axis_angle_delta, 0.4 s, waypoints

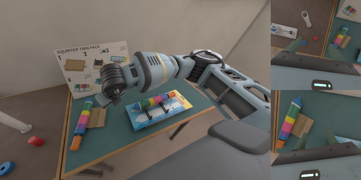R 513 -19 105, 37 15 -91, 40 -92 1, 60. L 465 322 271, 41 7 -91, 1 -100 -8, 93. Base. Head -22 45. Camera 216 -31 463, 65 -27 -71, -38 -93 0

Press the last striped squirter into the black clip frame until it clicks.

right position: 1.5 8.2 -0.6; rotation: 0.00 0.01 -1.00 25.9
left position: 0.0 0.0 0.0
